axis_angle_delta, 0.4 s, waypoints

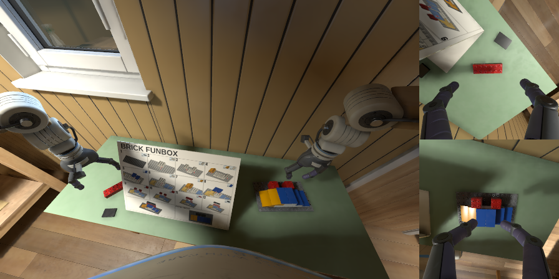R 338 -323 152, 1 0 -100, 0 -100 0, 42, tips 0 -30 146, 0 29 146. L 351 422 127, -1 0 -100, -61 79 0, 114, tips 0 66 146, 0 -65 146. Base. Head 0 48. Camera 96 1 625, 67 0 -74, 0 -100 0

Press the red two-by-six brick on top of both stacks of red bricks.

right position: 0.0 0.0 -0.1; rotation: 0.13 0.99 0.06 0.3; thumb: 0.0 0.0 0.0; index: 0.0 0.0 0.0
left position: 0.0 -0.1 -6.8; rotation: -0.16 -0.98 0.13 0.7; gripper: 11.4; thumb: 0.0 -0.1 0.0; index: 0.0 0.0 0.0
base: 0.0 0.0 0.0
head: -0.2 1.0
